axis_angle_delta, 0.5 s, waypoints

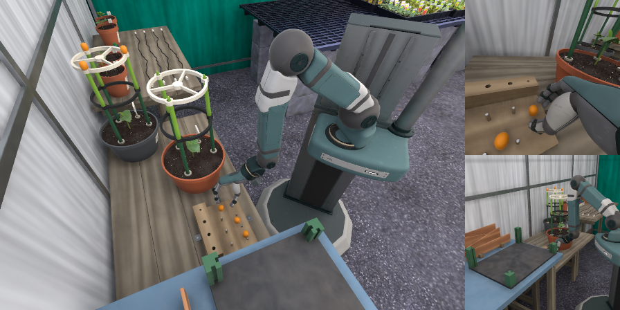R 358 -325 51, 50 5 -87, 7 -100 -1, 38, tips 15 20 125, 24 73 126, 7 73 125. Base. Camera 756 -117 813, -61 -28 -74, -42 91 1

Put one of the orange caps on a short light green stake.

position: 1.4 -0.4 -2.2; rotation: -0.04 0.02 1.00 1.1; gripper: 3.8; thumb: 0.0 0.1 0.0; index: 0.0 -0.1 0.0; middle: 0.0 0.1 0.0
base: 0.0 0.0 0.0
